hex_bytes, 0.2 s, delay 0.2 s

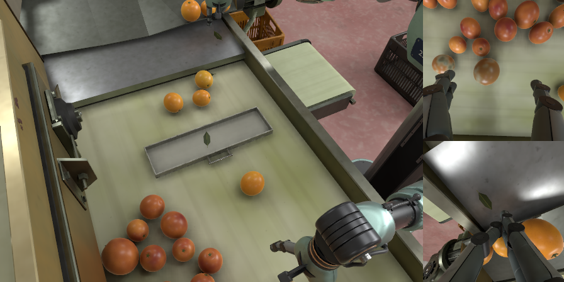R 13 748 1086, -10 93 35, -100 -8 -6, 0, tips 0 18 144, 12 21 158, -12 21 158. L 169 717 161, -14 99 -7, -42 0 91, 126, tips 0 75 145, 12 -74 147, -12 -74 147. Camera 874, 0 82 58, 100 0 0

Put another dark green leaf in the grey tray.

8197D2852779732984FFF8007E2809800800800800813809800800800800800800000800800800800800800800800800
